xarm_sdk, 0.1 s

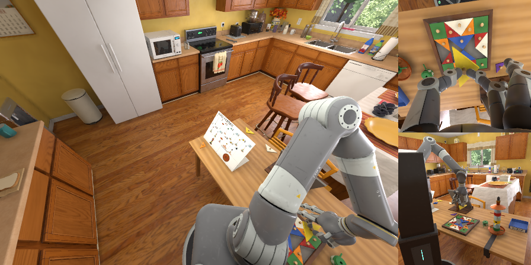R 151 -375 218, 5 3 -100, 89 45 6, 7, tips 0 -17 175, 30 95 176, 0 14 178, -30 99 175. Base. Camera 18 165 1002, 66 7 -75, 11 -99 0
arm.set_servo_cartesian([150.9, -375.0, 217.6, 176.4, -0.2, 117.1])
arm.set_gripper_position(42)
arm.move_thumb(0.0, -17.2, 175.5)
arm.move_index(30.3, 94.8, 176.4)
arm.move_middle(0.0, 13.5, 177.7)
arm.move_ring(-30.3, 99.4, 174.8)
base.move(0.0, 0.0, 0.0)

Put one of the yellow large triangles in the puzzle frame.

arm.set_servo_cartesian([121.3, -382.8, 162.5, 176.6, -0.1, 117.9])
arm.set_gripper_position(0)
arm.move_thumb(0.0, -7.4, 171.5)
arm.move_index(30.3, 94.5, 176.5)
arm.move_middle(0.0, -1.3, 171.6)
arm.move_ring(-30.3, 99.1, 175.0)
base.move(-0.1, 0.0, 0.0)
